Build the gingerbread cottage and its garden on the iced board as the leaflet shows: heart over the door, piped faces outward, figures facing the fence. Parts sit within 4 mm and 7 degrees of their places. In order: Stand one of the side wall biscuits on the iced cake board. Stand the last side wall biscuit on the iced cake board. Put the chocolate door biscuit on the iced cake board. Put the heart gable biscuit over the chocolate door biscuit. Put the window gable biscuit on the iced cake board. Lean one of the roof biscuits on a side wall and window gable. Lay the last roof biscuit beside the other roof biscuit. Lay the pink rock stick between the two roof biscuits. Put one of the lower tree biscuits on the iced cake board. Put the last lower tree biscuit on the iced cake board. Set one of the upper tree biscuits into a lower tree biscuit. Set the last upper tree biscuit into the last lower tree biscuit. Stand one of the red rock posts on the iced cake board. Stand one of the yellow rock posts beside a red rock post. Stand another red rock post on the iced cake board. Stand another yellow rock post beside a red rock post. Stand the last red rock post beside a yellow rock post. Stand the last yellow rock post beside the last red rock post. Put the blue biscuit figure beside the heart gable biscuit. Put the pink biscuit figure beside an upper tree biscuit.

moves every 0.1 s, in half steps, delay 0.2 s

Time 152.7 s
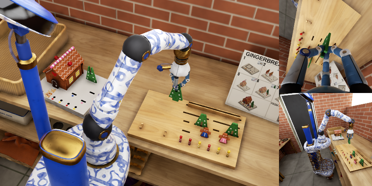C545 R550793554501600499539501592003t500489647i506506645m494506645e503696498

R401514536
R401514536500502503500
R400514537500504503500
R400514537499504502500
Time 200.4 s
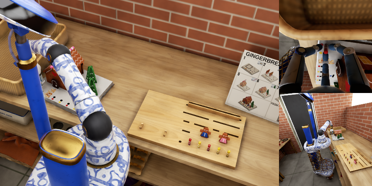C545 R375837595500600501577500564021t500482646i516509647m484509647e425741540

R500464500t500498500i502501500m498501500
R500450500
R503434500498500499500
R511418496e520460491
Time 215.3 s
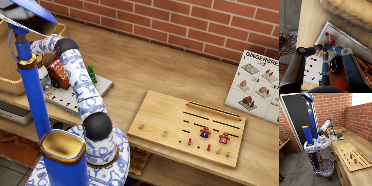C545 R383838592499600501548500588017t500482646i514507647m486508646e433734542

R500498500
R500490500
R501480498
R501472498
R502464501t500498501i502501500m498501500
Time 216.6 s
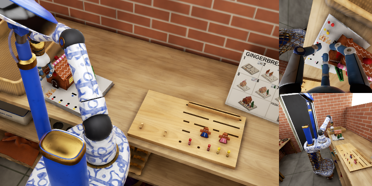C545 R391813588498600501548500588026t500479646i518510647m482510647e443716533

R599494457498498499500
R601500455498496499500e557460464
R602504457
R602506457496498499500
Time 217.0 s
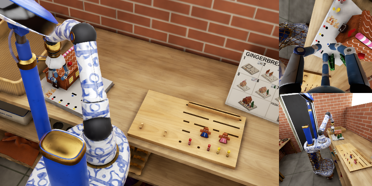C545 R412809579498600502546499589026t500479646i518510647m482510647e455702524

R599508457497498497500
R601508455498498499500
R599508457498498499500
R599506457498496499500
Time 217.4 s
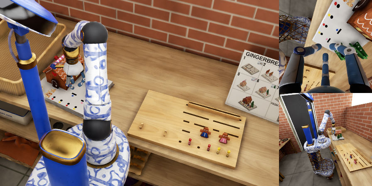C545 R434810569498600501544500590026t500479646i518510647m482510647e466695515

R599506457
R599508457498498499500
R597508457498498499500
R597506457498498499500
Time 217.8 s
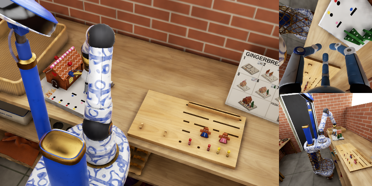C545 R456812560498600501543500590026t500479646i518510647m482510647e473690505

R598506459498498499500
R599506457498498499500
R599508457500496500500
R598506459
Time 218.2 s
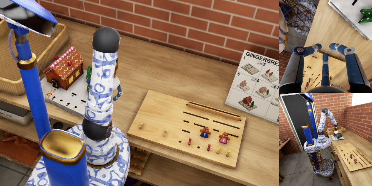C545 R477813550498600501541500591026t500479646i518510647m482510647e478688498

R598506459498498499500
R598506459500498497500
R598508459500498497500
R600508460
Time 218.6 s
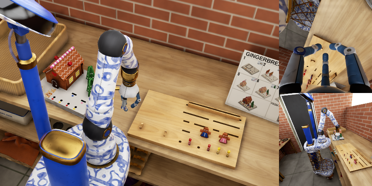C545 R499815541498600501539500592026t500479646i518510647m482510647e483688493

R600506460498498499500
R601506458498496499500
R600506460
R600508460500498497500e553516486
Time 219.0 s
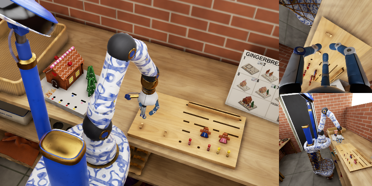C545 R521817531498600501538500593026t500479646i518510647m482510647e492689491

R600510460
R600512460501498498500
R598516459
R597522460500498497500
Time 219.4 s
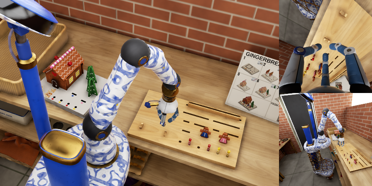C545 R542819522499600500536500593026t500479646i518510647m482510647e503693488

R587528465
R574534470
R548536482
R525536492
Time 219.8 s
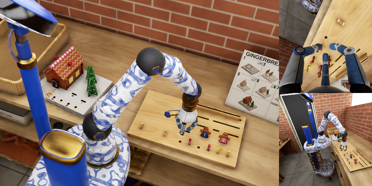C545 R563823513499600501534500594026t500479646i518510647m482510647e516700486

R510522498
hold
hold
R499500502500500500500
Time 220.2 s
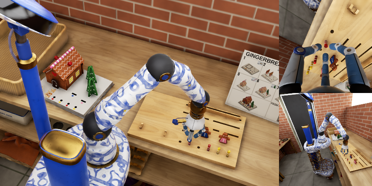C545 R570830510499600500534500594026t500479646i518510647m482510647e523705486

hold
R506502502497500500500
R509504505494500501500
R506512505
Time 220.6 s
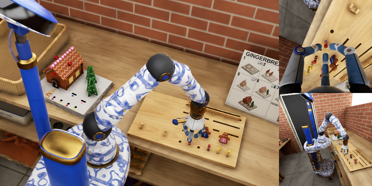C545 R570830510499600500534500594026t500479646i518510647m482510647e523705486

R502520501
R500524500
R500524500
R500520500
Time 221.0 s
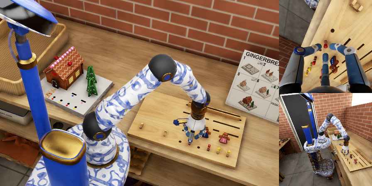C545 R571834510499600498534502594026t500479646i518510647m482510647e525708488

R500512500
R500506500
hold
hold
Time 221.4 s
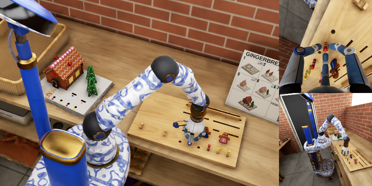C545 R571837510499600498534502594026t500479646i518510647m482510647e527710489

Rt500502500i497498500m503499500
R500500500t500505500i495497500m504498500
Rm504497500
Rt500505500i495497500m504497500
Rt500505500i495497500m505497500
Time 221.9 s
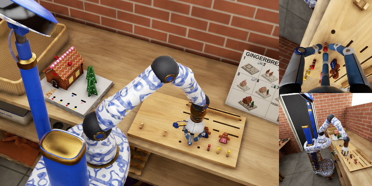C545 R571838510499600498534502594020t500482646i515509647m484509647e527710489

Ri495497500m505498500
Rt500499500i499499499m505497500
Rt500499500m505497500
Rm505497500
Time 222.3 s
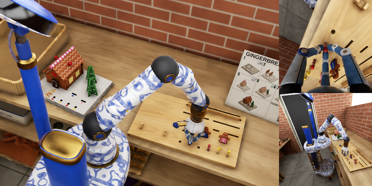C545 R571837510499600498534502594011t500486647i512507648m489506647e527710489

Rm505497500
Rt500504498i495497497m504498497
Rt500508496i490495495m507496494
Rt500511495i486493493m510494492
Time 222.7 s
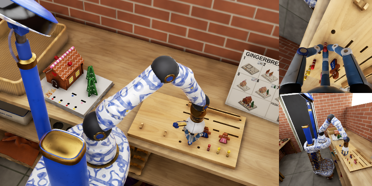C545 R571837510499600498534502594009t500484647i512507647m494504648e527710489

hold
R500498500t500507497i491494496m507496496
R500492500t500507497i492493496
R500484500m508496495
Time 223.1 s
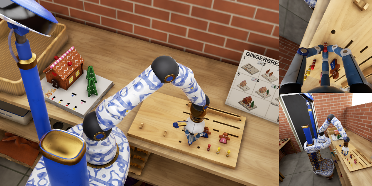C545 R571837510499600498534502594005t500486646i509507646m494503646e527710489

R500474500i492492495
R496468502
R479464506
R462464515
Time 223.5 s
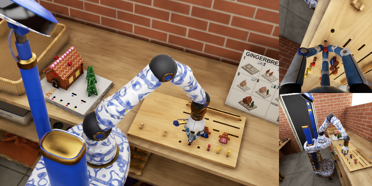C545 R571833510499600498534502594006t500486646i509507646m494503646e525708489

R436468525
R417474533500502500500
R404480538t500509496i492491494m509496495
R400486540499502502500t500510495i490490493m510495494
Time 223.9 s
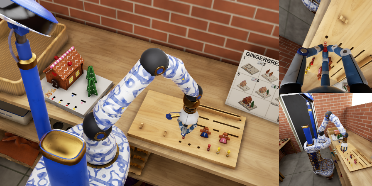C545 R560826515500600498535502594006t500486646i510507646m494503646e517702489

R398490540499502502500t500511495i489489492m511495493
R398494540
R398496540502504501500
R398498540
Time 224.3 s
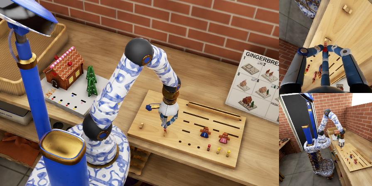C545 R538823524500600498536502593005t500486646i510506646m494503646e505695493

R396498542499504502500
R399498542
R398498540502502501500
R398496540502502501500
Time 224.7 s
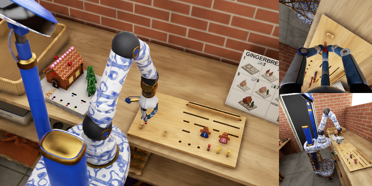C545 R516823533500600498539502592005t500486646i510506646m494503646e494692497

R399496542502504501500
R398498543
R399498542502502501500t500511494i490488492
R399498542500502500500
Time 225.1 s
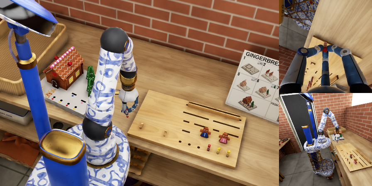C545 R494822542501600499541501591005t500486646i510506646m494503646e484690501

R398498543500504500500
R395498544
R398496543502502501500
R398498543502502501500e470514530
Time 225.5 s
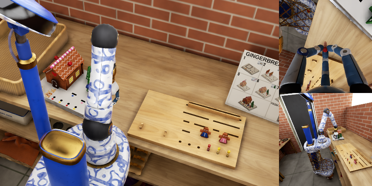C545 R471822552501600499543501590005t500486646i510506646m495503645e475691506

R399498542502504501500
R399498542m510496495
R398498543502502501500
R398498543502502501500t500510495i491488492m508497495
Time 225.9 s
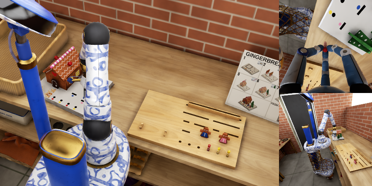C545 R449821561501600499545500589005t500486646i510506646m495503645e467694513

R399498542502504501500t500511495i489488492m510495494
R399502542
R399506542502502501500
R400510540
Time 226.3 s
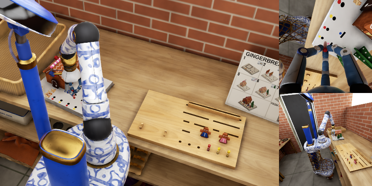C545 R426821571501600499547500588005t500486646i510506646m495503646e457700521

R410518538
R424526533
R447534524t500512494i489488492m509496495
R473534511504502501500
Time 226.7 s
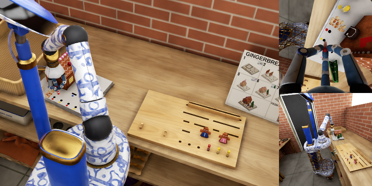C545 R405824579501600499547500588005t500486646i510506646m495503646e446709529

R492522504
R499506502502500501500
Rt500509496i493490495m504498498
hold
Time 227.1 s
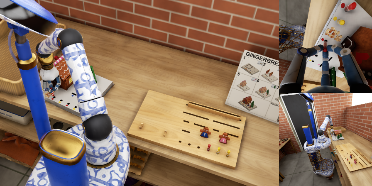C545 R400830582501600501548499588005t500486646i510506646m495503646e440716532

Ri492490494
R504500501499500504500
R507502501498500509500
R510504500498500512500
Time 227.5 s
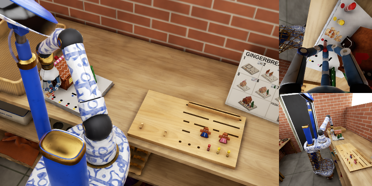C545 R400830582500600500548499588006t500486646i511505647m495503646e440716533

R509504502498500512500
R506508502
R503512500497500503500
R501514498
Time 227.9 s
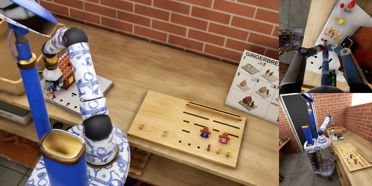C545 R401831582493600499548504588006t500486646i511505646m495503646e445715534

R500512500
R500510500
R500510500
hold
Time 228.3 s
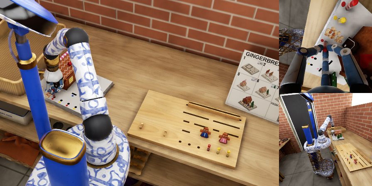C545 R402834582492600498548505588006t500486646i511505646m495503646e445717536

hold
Rt500510495i491491494m503497498
hold
R500500500
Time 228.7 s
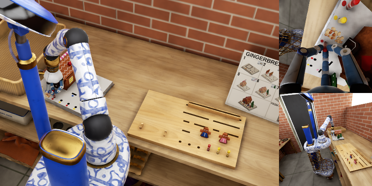C545 R402835582492600498548505588006t500486646i511505646m494503646e445718536

R500506500
R500510500
R500512500
R501512498t500507496i493493495m502498498
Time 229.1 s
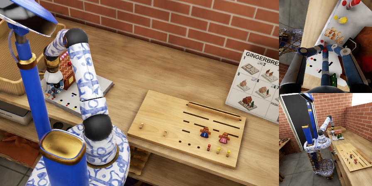C545 R402836582492600498548505588006t500486646i511505646m494503646e445718536

R501508498t500502499i498498499m501499500
Rt500499500i501500500m499500500
Rt500499500i501501500m499501500
Rt500498500i502501500m498501500
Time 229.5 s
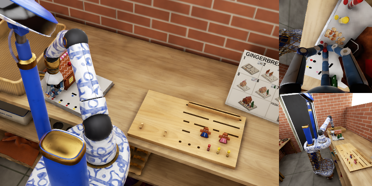C545 R402837582492600498548505588007t500485646i511506646m494503646e444719537

Rt500498500i502501500m498502500
Rt500495500i505502500m494503500
Rt500496500i504502500m492505500
Rt500499500
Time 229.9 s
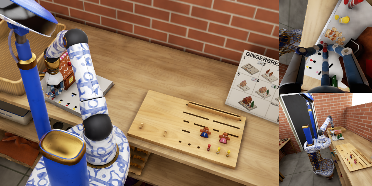C545 R402838582492600498548505588012t500483646i513507647m492505646e444719537

hold
R500498500m497502500
R500490500
R500480500
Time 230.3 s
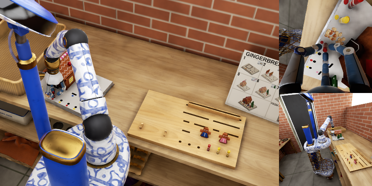C545 R402838582492600498548505588021t500480646i517509647m485509646e444719537

R500470500
R503462500t500498500i502502500m498501500
R511450496
R524442489i501501500
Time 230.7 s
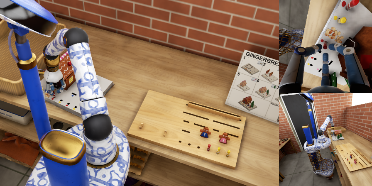C545 R402833582492600498548505588022t500481646i517509647m483510646e445717536

R548442479501498498500
R575450468e553448460
R593462462
R600476460498498499500
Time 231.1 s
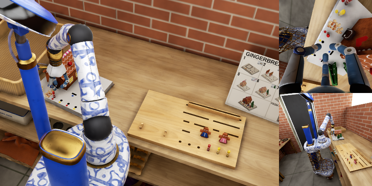C545 R409821579492600500547504588026t500479646i518510647m482511646e450708529

R601488458
R601494458498498499500
R601498458498498499500
R604502458498496496500
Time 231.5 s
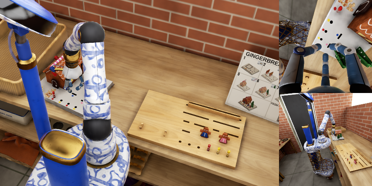C545 R431816570493600500546504589026t500479646i518510647m482511646e462698519

R604502458
R602502457498498499500
R602502457498498499500
R604502458500498497500
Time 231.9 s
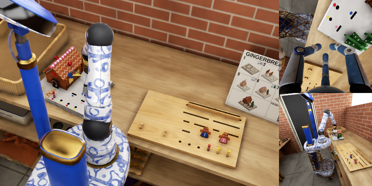C545 R453816561494600499545503589026t500479646i518510647m482511646e471693511

R601504458500498497500
R601504458
R601502458500498497500
R600502460500496497500
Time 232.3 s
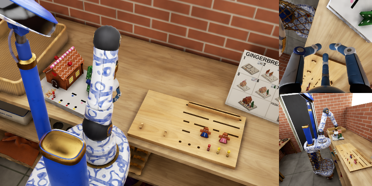C545 R475817551495600500543503590026t500479646i518510647m482511646e478690503

R601502461
R602502460498498499500
R601502458500498497500
R602502460500498497500
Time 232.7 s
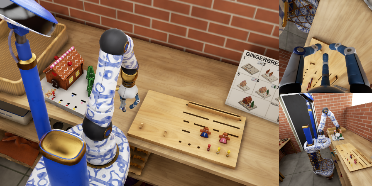C545 R497818542495600500541502591026t500479646i518510647m482511646e484689497

R602502460500498497500
R604502461500498497500
R602502460500498497500
R602504460500496497500
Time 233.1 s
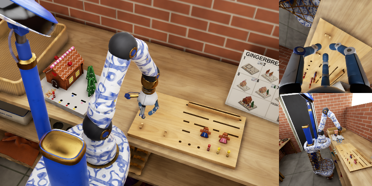C545 R520818532496600500540502592026t500479646i518510647m482511646e491690494

R602504460e549516484
R601502461500498497500
R602502460503498497500
R602502460
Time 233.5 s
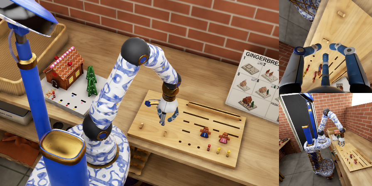C545 R542819523497600500538501593026t500479646i518510647m482511646e501693491

R602502460500498497500
R601504461500496497500
R602506460
R602508460501498496500
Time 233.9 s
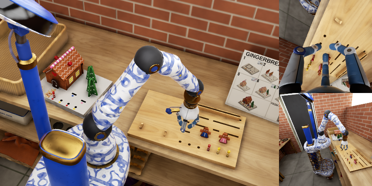C545 R564819514498600500536500593026t500479646i518510647m482511646e513698488

R601510461
R600514460
R590524465
R578532471
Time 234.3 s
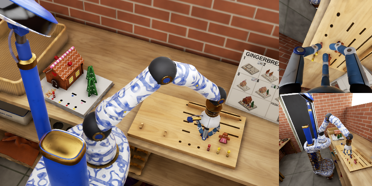C545 R586821505499600501535500594026t500479646i518510647m482511646e525707484

R551536482
R526536490
R511522496
hold
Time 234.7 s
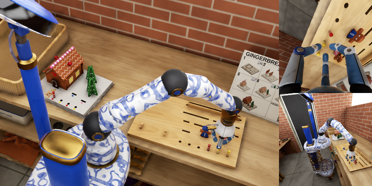C545 R601828499499600501535500594026t500479646i518510647m482511646e535719482

hold
R499500502
hold
hold
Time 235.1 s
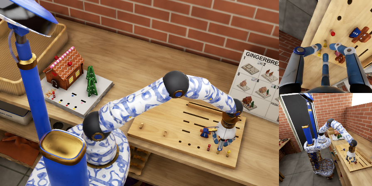C545 R601830498500600501535500594026t500479646i518510647m482511646e537721482

R498510499
R498520499500498497500
R500528497
R500528500
R500522500
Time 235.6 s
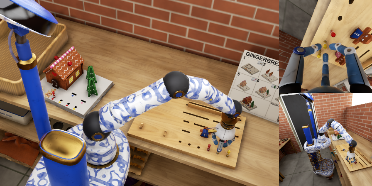C545 R601832498500600500534499594026t500479646i518510647m482511646e537721482

R500516500
hold
hold
Rt500503500i498499500m501499500
